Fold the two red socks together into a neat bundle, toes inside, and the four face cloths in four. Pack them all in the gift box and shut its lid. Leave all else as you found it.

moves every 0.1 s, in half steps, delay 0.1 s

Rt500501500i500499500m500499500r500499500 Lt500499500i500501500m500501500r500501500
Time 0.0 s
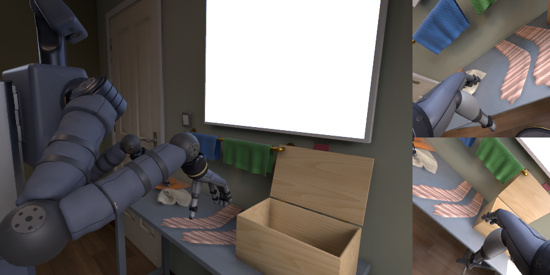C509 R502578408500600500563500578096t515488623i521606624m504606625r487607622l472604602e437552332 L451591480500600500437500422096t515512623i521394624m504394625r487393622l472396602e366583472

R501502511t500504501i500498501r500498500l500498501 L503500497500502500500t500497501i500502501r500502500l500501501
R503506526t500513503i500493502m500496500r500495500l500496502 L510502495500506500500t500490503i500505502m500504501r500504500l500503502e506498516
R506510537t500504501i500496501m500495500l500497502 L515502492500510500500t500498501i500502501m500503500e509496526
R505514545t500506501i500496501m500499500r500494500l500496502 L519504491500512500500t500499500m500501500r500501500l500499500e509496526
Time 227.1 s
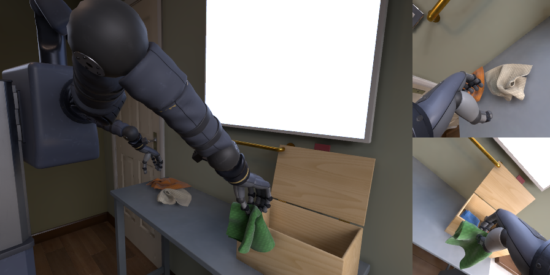C509 R531575400510599509569486571002t514543622i521560625m505561624r487557622l472558609e470483328 L433590539500600500427500432062t515492624i521415625m504415625r487414621l472411609e342519551

hold
hold
hold
hold
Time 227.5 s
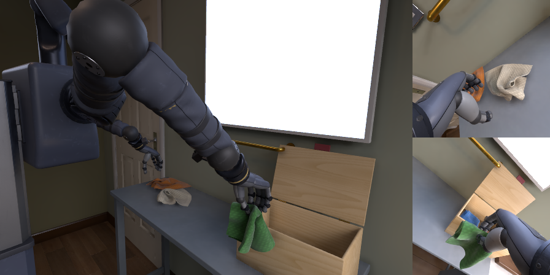C509 R531575400510599509569486571002t514543622i521560625m505561624r487557622l472558609e470483328 L433590539500600500427500432062t515492624i521415625m504415625r487414621l472411609e342519551

hold
Re493514494
Re487524488
Re484530485
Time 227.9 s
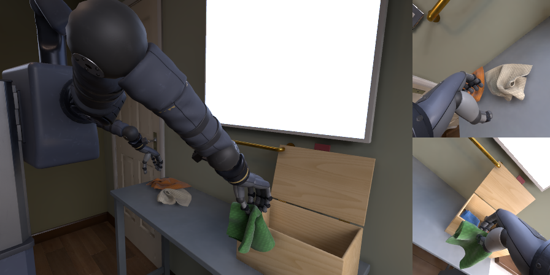C509 R531575400510599509569486571002t514543622i521560625m505561624r487557622l472558609e469484327 L433590539500600500427500432062t515492624i521415625m504415625r487414621l472411609e342519551

Re482534484
Re480538484
Re481542486
Re479544486
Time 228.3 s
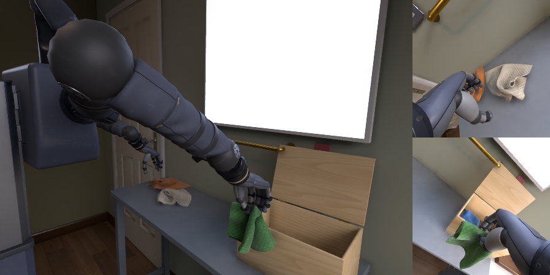C509 R531575400510599509569486571002t514543622i521560625m505561624r487557622l472558609e466491324 L433590539500600500427500432062t515492624i521415625m504415625r487414621l472411609e342519551

Re477554487
Re476558489 Le500502500
R500498500e474560490
Re476562495
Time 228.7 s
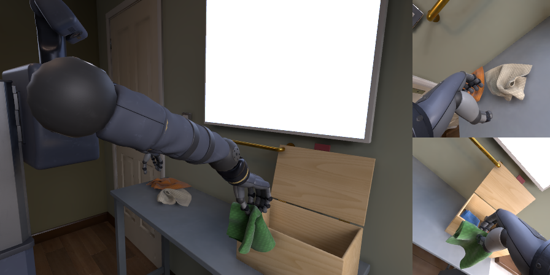C509 R531575400510599509569486571002t514543622i521560625m505561624r487557622l472558609e461503321 L433590539500600500427500432062t515492624i521415625m504415625r487414621l472411609e342519551

Re475568499
Re476572503
Re477574508
Re478574512
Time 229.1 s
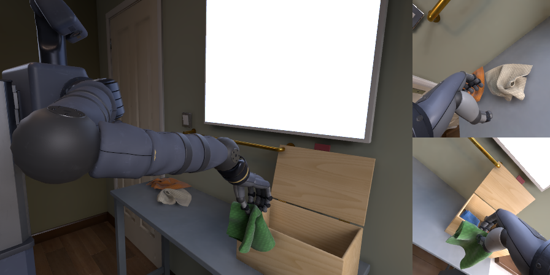C509 R531575400510599509569486571002t514543622i521560625m505561624r487557622l472558609e455518321 L433590539500600500427500432062t515492624i521415625m504415625r487414621l472411609e342519551

R500500500e480570517
Re488542511
hold
hold
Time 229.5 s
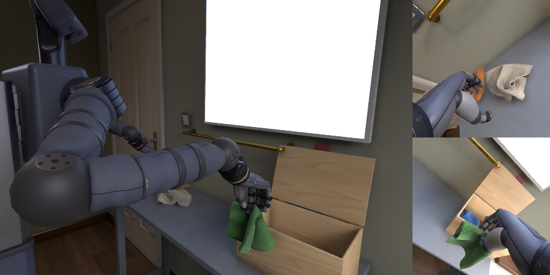C509 R531575400510599509569486571002t514543622i521560625m505561624r487557622l472558609e451531324 L433590539500600500427500432062t515492624i521415625m504415625r487414621l472411609e342519551

hold
hold
R507498506499500502500
R513500512
R518502518499502504500
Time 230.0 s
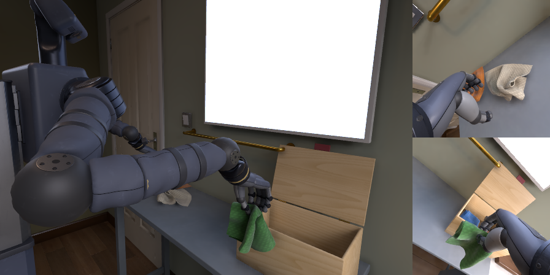C509 R531575400510599509569487571002t514543622i521560625m505561624r487557622l472558609e453531324 L433590539500600500427500432062t515492624i521415625m504415625r487414621l472411609e342519551

R520500518497502503500
R520502518497500503500e535496510
R521502521497500503500e538498513
R523502521497500503500e542494514
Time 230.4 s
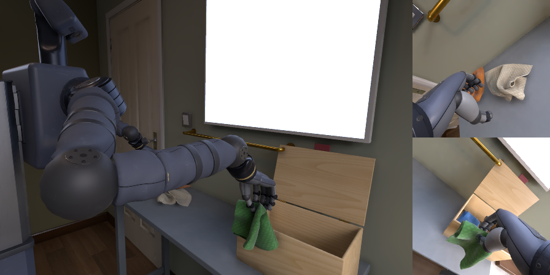C509 R535575404507599507569490571002t514543622i521560625m505561624r487557622l472558609e460530326 L433590539500600500427500432062t515492624i521415625m504415625r487414621l472411609e342519551

R524504524497500503500e542490514
R526506524497500503500e543488517
R524508524496500505500
R525510522494500505500
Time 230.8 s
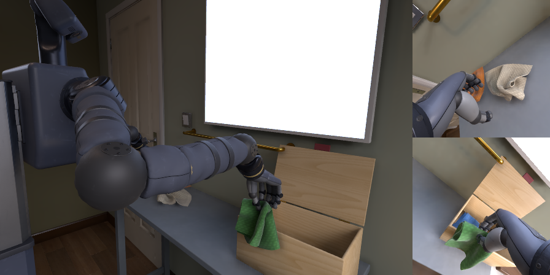C509 R541576409504600505570494571002t514543622i521560625m505561624r487557622l472558609e470528329 L433590539500600500427500432062t515492624i521415625m504415625r487414621l472411609e342519551

R527514522494502505500e550468521
R526522524494500505500e554454522
R524528524494500505500e555448527
R523530521495500503500e550452529
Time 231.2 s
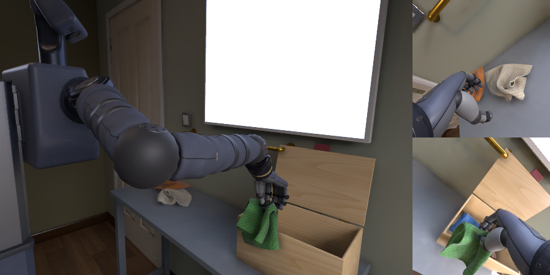C509 R546580414500600500570500572002t514543622i521560625m505561624r487557622l472558609e481520334 L433590539500600500427500432062t515492624i521415625m504415625r487414621l472411609e342519551

R523532521497500503500e547458533
R521532521e546462536
R518532518498500501500e541466537
R516534515e537474538
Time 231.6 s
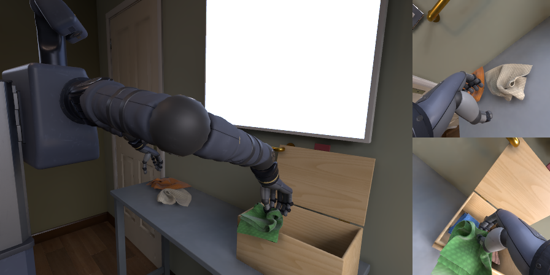C509 R551587419497600498570503572002t514543622i521560625m505561624r487557622l472558609e492510341 L433590539500600500427500432062t515492624i521415625m504415625r487414621l472411609e342519551

R516534515
R516534515500500500500
R516534515
R516532515e524496538
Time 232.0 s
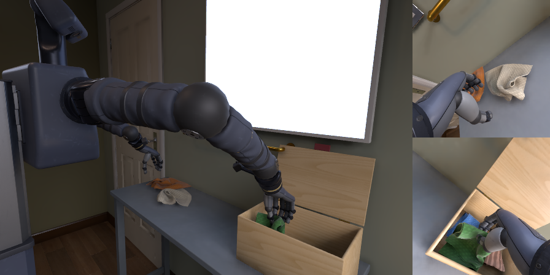C509 R555595422496600497570505572002t514543622i521559625m505561624r487557622l472558609e500505350 L433590539500600500427500432062t515492624i521415625m504415625r487414621l472411609e342519551

R516530515501500498500e520504531 Le501502498
R514526515503500497500e515508527
R513526512e512508524
R517522513503500497500e510510522
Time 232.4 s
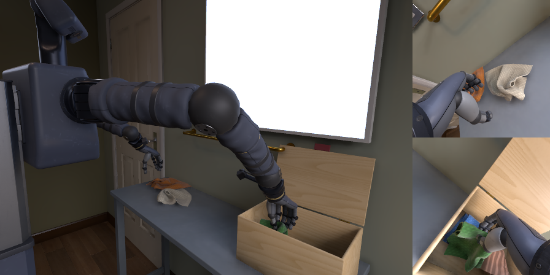C509 R558602426497600498570504572002t514543622i521559625m505561624r487557622l472558609e505506357 L433590539500600500427500432062t515492624i521415625m504415625r487414621l472411609e342519551

R517520513504500495500e510514522
R515516513504500495500e508512517
R513514512503500497500
R513512512505502497500
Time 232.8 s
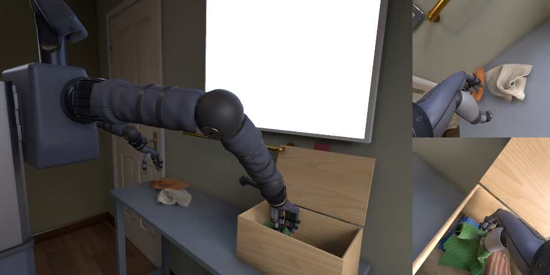C509 R562607429500600500570500572002t514543622i521559625m505561624r487557622l472558609e507508362 L433590539500600500427500432062t515492624i521415625m504415625r487414621l472411609e342519551

R509512511505500497500
R505506504501500496500
hold
hold
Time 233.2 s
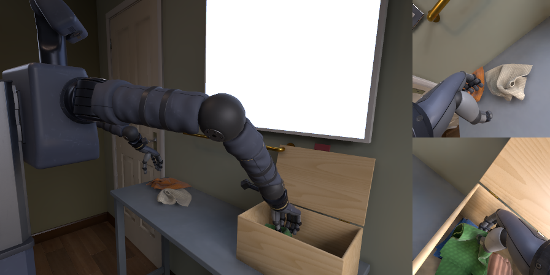C509 R564609431502600503570497572002t514543622i521560625m505561624r487557622l472558609e509510365 L433590539500600500427500432062t515492624i521415625m504415625r487414621l472411609e342519551

hold
hold
R505504504502500499500
R510508507
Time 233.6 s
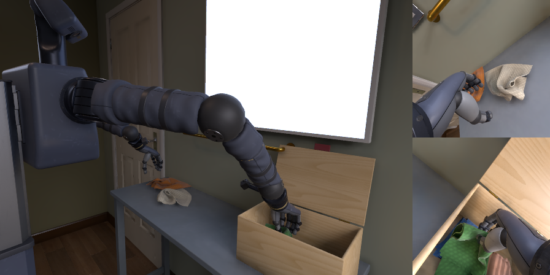C509 R564609431502600502570497571002t514543622i521560625m505561624r487557622l472558609e508510365 L433590539500600500427500432062t515492624i521415625m504415625r487414621l472411609e342519551

R509512505502500499500
R505516504503500497500
R502516501
R500514500502500499500
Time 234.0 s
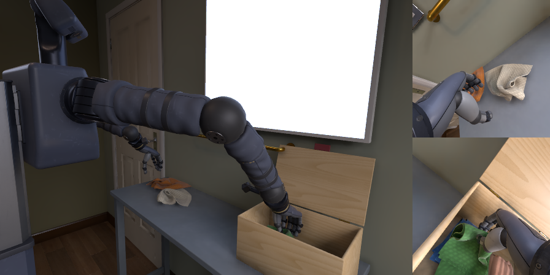C509 R566611432504600505570494571002t514543622i521560625m505561624r487557622l472558609e509512367 L433590539500600500427500432062t515492624i521415625m504415625r487414621l472411609e342519551

R500508500
hold
hold
hold
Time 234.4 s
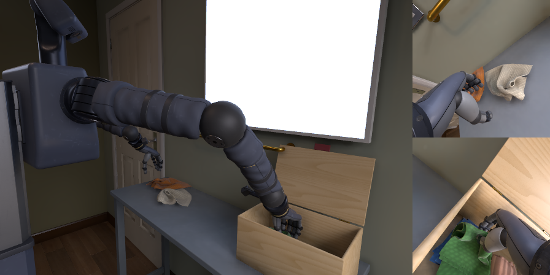C509 R566613432504600506570493571002t514543622i521560625m505561624r487557622l472558609e509513368 L433590539500600500427500432062t515492624i521415625m504415625r487414621l472411609e342519551

R501500498501500498500
Ri500491497
R501498498499500498500t502506498i500493498m500498499r500501500l500501500
Rt501495501i500500499m499501500r500505500l500506500
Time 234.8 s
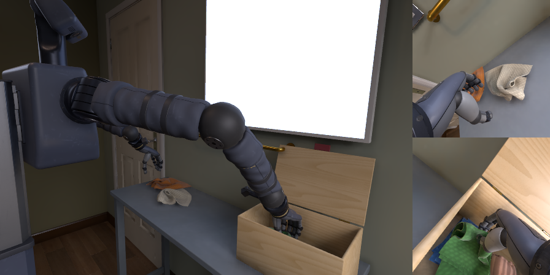C509 R566613432506600506570492571002t515543622i521560625m505561624r487558622l472559609e509514367 L433590539500600500427500432062t515492624i521415625m504415625r487414621l472411609e342519551

R498498499501500498500t500487503i500504501m499504501r500507500l500507500
R496498499t500487503i500505501l501507500
R497496497t500486502i500508501m500506501r500507500l501507500
R497492497t500494500i500504500m500502500r500503500l500504500
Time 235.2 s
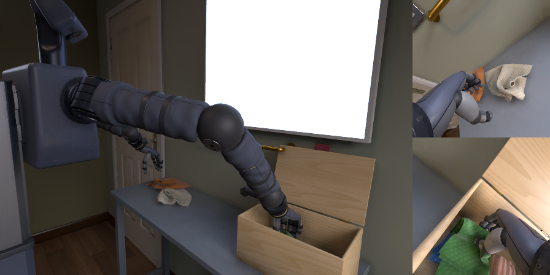C509 R566613432507600506570491571018t515531624i521564626m504564625r487564622l472566609e508515366 L433590539500600500427500432062t515492624i521415625m504415625r487414621l472411609e342519551

R497490497t500495500i500505500m500505500r500505500l500505500
R497486497t500498500i500502500m500502500r501502500l500502500
R496484499t500497500i500503500m500504500r501504500l500504500
R496482499t500497500i500503500r500503500
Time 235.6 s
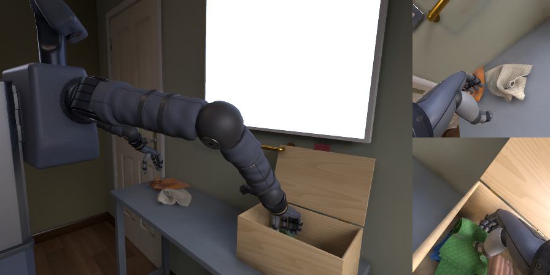C509 R565611431507600506570491571029t515525625i521569626m504569625r488569622l473571609e508513364 L433590539500600500427500432062t515492624i521415625m504415625r487414621l472411609e342519551

R497476497m500502500
R497474497499500502500t500498500i500502500m500502500r500502500l500502500
R496472499
R494470498498498501500t501498500i500502500m500502500r500502500l500502500
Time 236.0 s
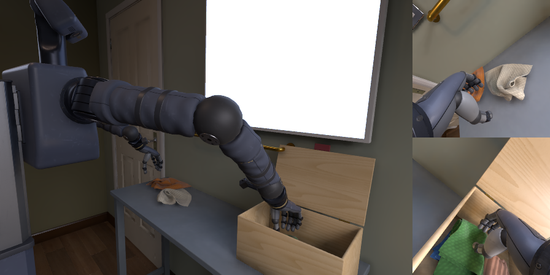C509 R565605431506600506570492571035t514522624i521572626m504572625r488572622l472574610e507511361 L433590539500600500427500432062t515492624i521415625m504415625r487414621l472411609e342519551

R493470496
R492468493499500502500t500497500i500502500m500503500r500502500l500503500
R490466491499500504500r500502500
R490468491498500501500t500498500
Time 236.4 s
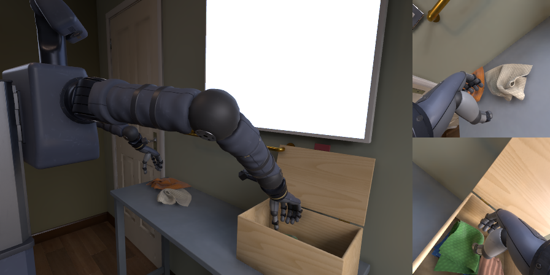C509 R563598430505600505569493572039t515520624i521574626m504574625r488575622l472577610e505508357 L433590539500600500427500432062t515492624i521415625m504415625r487414621l472411609e342519551

R493480496
hold
R499500502499500502500
hold
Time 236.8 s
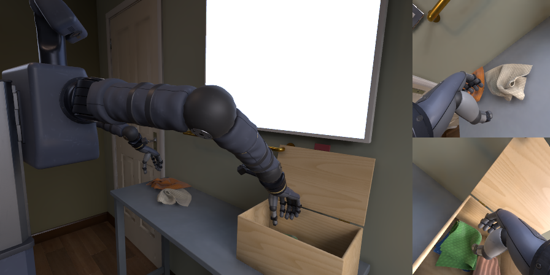C509 R562595429505600503569494572041t515519624i521575626m504576625r487576622l472578610e503507354 L433590539500600500427500432062t515492624i521415625m504415625r487414621l472411609e342519551

hold
R499500498500496500500
R499500498500490500500
R501500496499486502500
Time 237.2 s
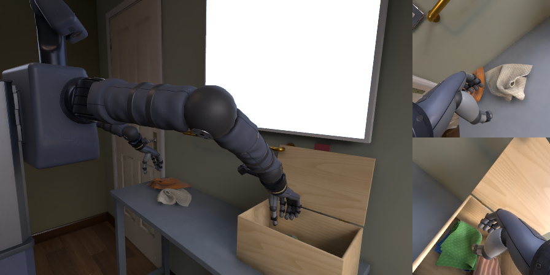C509 R562595428504600503567495574041t515519624i521575626m504576625r487576622l472578610e503507354 L433590539500600500427500432062t515492624i521415625m504415625r487414621l472411609e342519551

R501500496498484501500
R501500496498482501500
R499500496499482502500m500499500
R499500496499480502500
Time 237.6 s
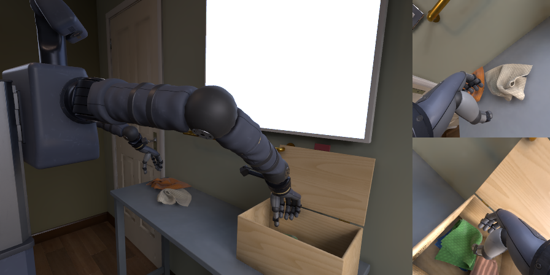C509 R562595427502600503557497582041t515518624i521575626m504575625r487576622l472578610e503507355 L433590539500600500427500432062t515492624i521415625m504415625r487414621l472411609e342519551

R501500496498478501500
R502502494498478501500
R500502494498476499500
R500502494498474499500
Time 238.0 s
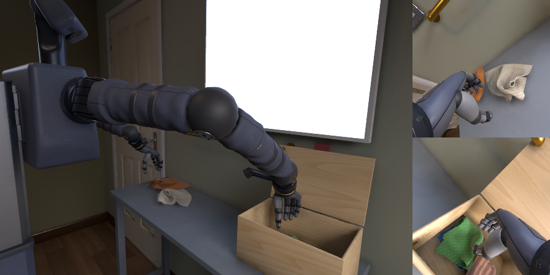C509 R562595426501600501544498590041t515518624i521575626m504575625r487576622l472578610e504507356 L433590539500600500427500432062t515492624i521415625m504415625r487414621l472411609e342519551

R500502494498474501500
R502502494498474501500
R500504494498472501500t500501500r500499500l500499500
R500502494496472501500
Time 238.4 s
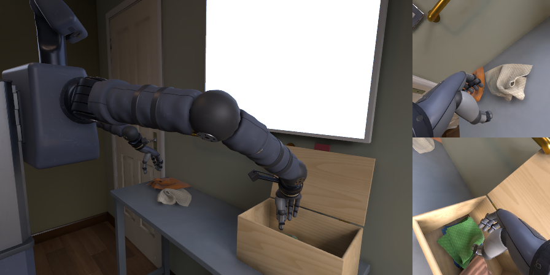C509 R562596425500600500525500597041t515518624i521575626m504575625r487576622l472578610e505508358 L433590539500600500427500432062t515492624i521415625m504415625r487414621l472411609e342519551

R500502492496472499500
R500504492498472499500e511500520
R500504492498472501500
R500504494496472501500
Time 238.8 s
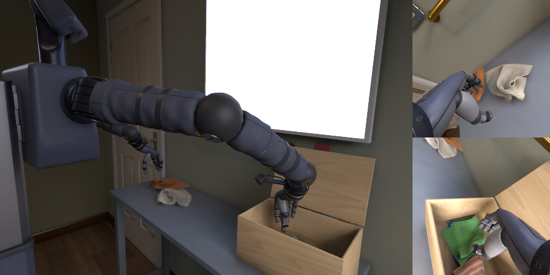C509 R562597423500600498503502600040t515519624i521575626m504575625r488575622l472577610e507510362 L433590539500600500427500432062t515492624i521415625m504415625r487414621l472411609e342519551

R498508491496472499500
R500508492498472499500
R501510490498472501500
R500512492496472499500
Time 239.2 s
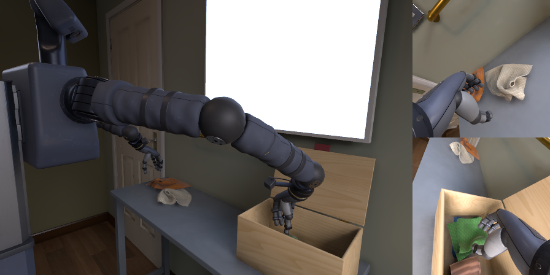C509 R562598421501600496481504598040t515519624i521575626m504575625r488575622l472577610e509511366 L433590539500600500427500432062t515492624i521415625m504415625r487414621l472411609e342519551

R500514492496472499500
R498516491496474499500
R498516491498474499500
R498516491498476499500
